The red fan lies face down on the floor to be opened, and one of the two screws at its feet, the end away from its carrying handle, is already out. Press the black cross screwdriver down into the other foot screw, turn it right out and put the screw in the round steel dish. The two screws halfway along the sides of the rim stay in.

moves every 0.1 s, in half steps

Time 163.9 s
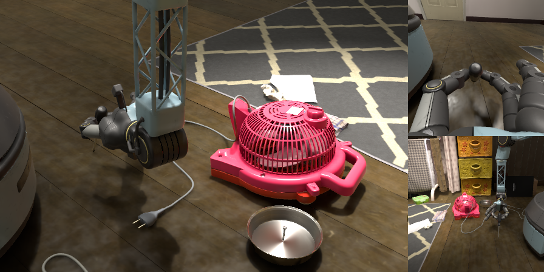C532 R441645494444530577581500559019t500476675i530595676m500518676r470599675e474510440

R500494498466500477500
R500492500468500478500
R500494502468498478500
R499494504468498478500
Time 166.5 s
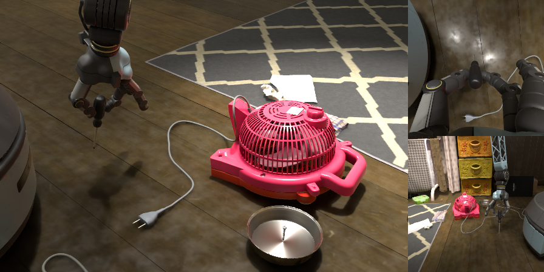C532 R440636495479594527581502558019t500476675i530595676m500518676r470599675e467455474

R515488506494510509500e502488482
R516490504494510509500e497490503
R519486507491508510500e480484547
R529480509491510512500m500479492r500499500e463478586
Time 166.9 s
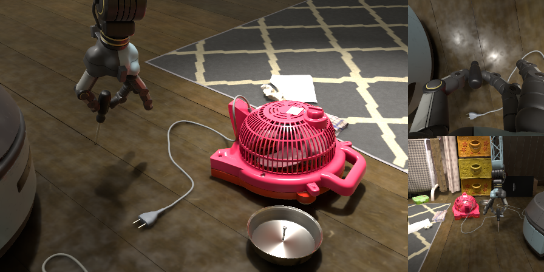C532 R444633496474594524585510552019t500476675i530595676m500518676r470599675e466452475

R536472513491510510500e453478600
R536468515491510510500
R545466517489512512500r500497501
R562458523487514513500
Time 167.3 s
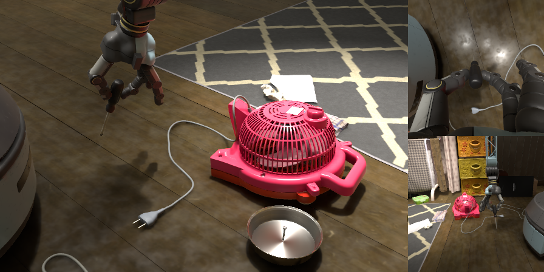C532 R452627499468593519587521544019t500476675i530595676m500518677r470597675e456448494

R577452531483516512500e457492566
R588460538481518512500e477500536
R597472542481520510500e501512506
R600482545482520508500e512522493
